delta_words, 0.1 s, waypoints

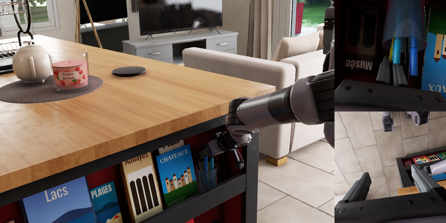R 506 238 1200, 0 100 0, -81 0 -59, 94. L 108 639 1344, -52 60 61, -79 -7 -61, 10. Camera 1272, -2 33 94, 100 5 0

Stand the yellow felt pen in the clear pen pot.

R left 1 L up 1 near 1 tipaway 0 open 13
